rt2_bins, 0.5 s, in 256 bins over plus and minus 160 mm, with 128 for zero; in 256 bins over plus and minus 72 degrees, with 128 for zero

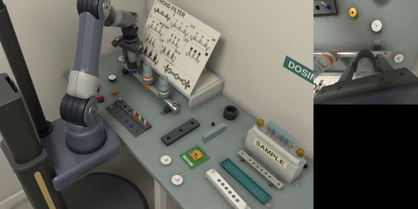R 458 253 900, 0 0 -100, -29 96 0, 66. Base. Camera -233 -850 1892, 43 57 -70, 79 -61 -1

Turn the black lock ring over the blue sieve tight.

0 128 128 127 128 128 63 139 128 128 128
